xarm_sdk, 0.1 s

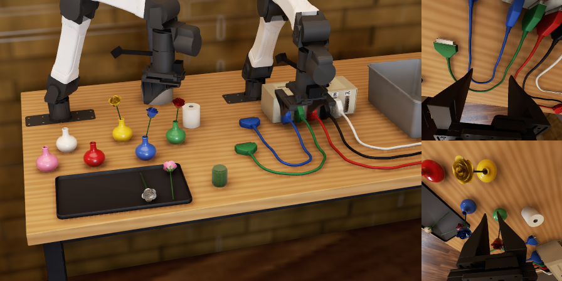R 272 -75 930, -2 -3 -100, -90 44 0, 22. L 398 296 907, -6 0 -100, -2 100 0, 75. Camera 1828 -329 1647, -85 23 -47, 26 96 0
right.set_servo_cartesian([272.0, -75.2, 930.0, 179.8, -1.8, -116.2])
right.set_gripper_position(246)
left.set_servo_cartesian([398.4, 295.6, 907.4, 179.9, -3.7, -178.9])
left.set_gripper_position(850)

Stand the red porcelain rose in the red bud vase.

right.set_servo_cartesian([264.5, -54.4, 928.3, 182.8, -4.2, -95.8])
left.set_servo_cartesian([398.4, 295.6, 907.4, 179.9, -3.7, -179.0])
